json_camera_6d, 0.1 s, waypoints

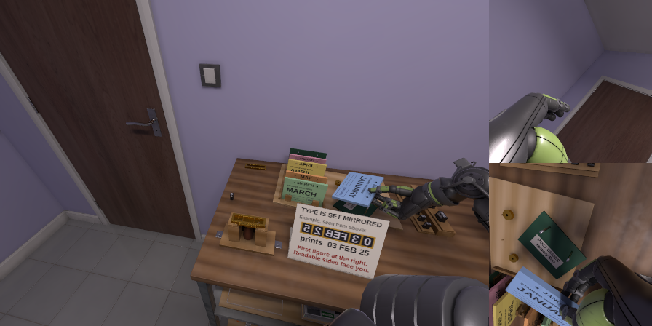R 395 94 601, -69 -16 71, 29 84 47, 3, tips 15 37 124, 24 55 125, 6 55 125, -10 42 56, -22 41 51. L -492 79 28, 14 -68 72, 92 36 16, 96, tips 15 12 123, 21 -106 124, 4 -106 125, -13 -107 122, -28 -104 102. Base. Head -33 36. Camera 573, 0 -81 -59
{"right": {"position": [0.395, 0.094, 0.601], "rotation": [0.669, -0.524, 0.527, 0.287, 0.836, 0.467], "gripper": 0.003, "thumb": [0.015, 0.037, 0.124], "index": [0.024, 0.055, 0.125], "middle": [0.006, 0.055, 0.125], "ring": [-0.010, 0.042, 0.056], "little": [-0.022, 0.041, 0.051]}, "left": {"position": [-0.492, 0.079, 0.028], "rotation": [0.366, -0.642, -0.674, 0.920, 0.358, 0.158], "gripper": 0.096, "thumb": [0.015, 0.012, 0.123], "index": [0.021, -0.106, 0.124], "middle": [0.004, -0.106, 0.125], "ring": [-0.013, -0.107, 0.122], "little": [-0.028, -0.104, 0.102]}, "base": [0.000, 0.000, 0.000], "head": [-0.575, 0.628]}

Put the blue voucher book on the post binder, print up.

{"right": {"position": [0.397, 0.104, 0.606], "rotation": [0.758, -0.402, 0.514, 0.170, 0.882, 0.439], "gripper": 0.000, "thumb": [0.017, 0.056, 0.117], "index": [0.022, 0.047, 0.122], "middle": [0.005, 0.046, 0.121], "ring": [-0.010, 0.042, 0.056], "little": [-0.021, 0.041, 0.051]}, "left": {"position": [-0.492, 0.079, 0.029], "rotation": [0.364, -0.643, -0.674, 0.921, 0.357, 0.157], "gripper": 0.096, "thumb": [0.015, 0.012, 0.123], "index": [0.021, -0.106, 0.124], "middle": [0.004, -0.106, 0.125], "ring": [-0.013, -0.107, 0.122], "little": [-0.028, -0.104, 0.102]}, "base": [0.000, 0.000, 0.000], "head": [-0.572, 0.627]}
